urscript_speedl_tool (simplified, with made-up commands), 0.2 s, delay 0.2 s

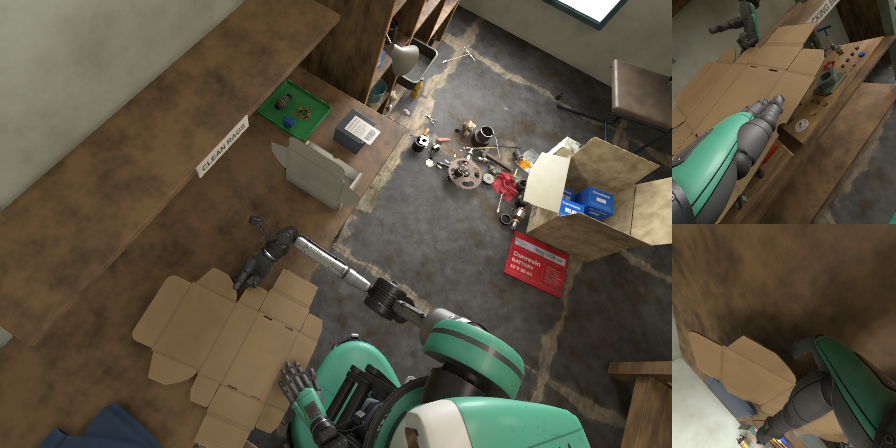R -165 1082 221, -57 -4 -82, -28 95 15, 96, tips 15 -12 123, 23 105 125, 6 106 126, -10 40 67, -22 39 60. L 66 1228 -68, -13 97 19, 53 23 -82, 29, tips 55 -104 74, 27 -143 97, 5 -153 102, -17 -145 97, -40 -122 85. Base. Camera 1965, 12 92 37, 99 -13 0

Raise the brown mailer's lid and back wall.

right: speedl(in_tool([0.000, 0.000, 0.000, 0.00, 0.00, 0.00]), a=5)
right: rq_move(0)
right: set_thumb([0.000, 0.000, 0.000])
right: set_index([0.000, 0.000, 0.000])
right: set_middle([0.000, 0.000, 0.000])
right: set_ring([0.000, 0.000, 0.000])
right: set_little([0.000, 0.000, 0.000])
left: speedl(in_tool([-0.028, -0.062, -0.120, 0.01, 0.02, 0.08]), a=5)
left: rq_move(178)
left: set_thumb([0.000, 0.000, 0.000])
left: set_index([0.000, 0.000, 0.000])
left: set_middle([0.000, 0.000, 0.000])
left: set_ring([0.000, 0.000, 0.000])
left: set_little([0.000, 0.000, 0.000])
set_base([0.000, 0.000, 0.00])
